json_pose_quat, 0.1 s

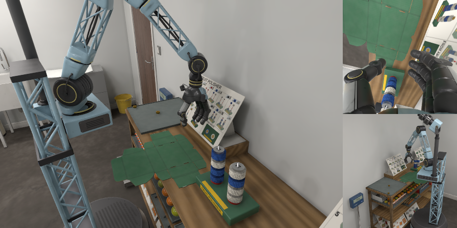R 500 -334 232, -6 4 -100, 100 -1 -6, 60, tips 0 -49 176, 30 35 178, 0 34 178, -30 36 178. Base. Camera -86 -1053 740, 48 75 -45, 83 -56 -5
{"arm": {"position": [0.500, -0.334, 0.232], "rotation": [0.036, -0.710, -0.703, 0.006], "gripper": 0.060, "thumb": [0.000, -0.049, 0.176], "index": [0.030, 0.035, 0.178], "middle": [0.000, 0.034, 0.178], "ring": [-0.030, 0.036, 0.178]}, "base": [0.000, 0.000, 0.000]}

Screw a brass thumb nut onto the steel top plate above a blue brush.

{"arm": {"position": [0.511, -0.282, 0.222], "rotation": [0.032, -0.669, -0.743, 0.000], "gripper": 0.047, "thumb": [0.000, -0.037, 0.176], "index": [0.030, 0.031, 0.178], "middle": [0.000, 0.031, 0.178], "ring": [-0.030, 0.032, 0.178]}}
